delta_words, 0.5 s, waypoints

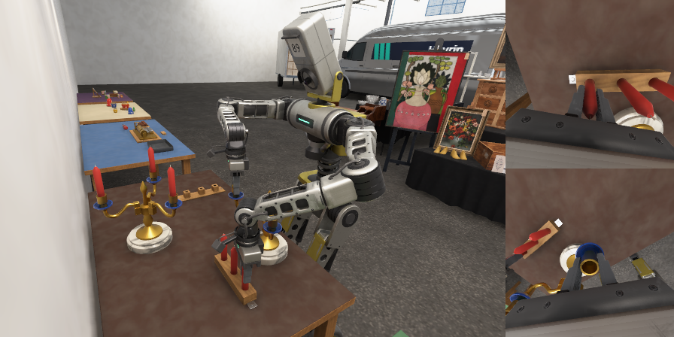R -44 443 869, 3 100 -2, -14 2 99, 28. L 0 580 598, 0 100 0, -30 0 96, 20. Base. Camera 1418, 1 38 92, 100 -4 0

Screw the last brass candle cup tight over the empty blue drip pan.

R right 0 tipaway 1 cw 22 close 8 L right 0 tipaway 0 close 4 B500500500
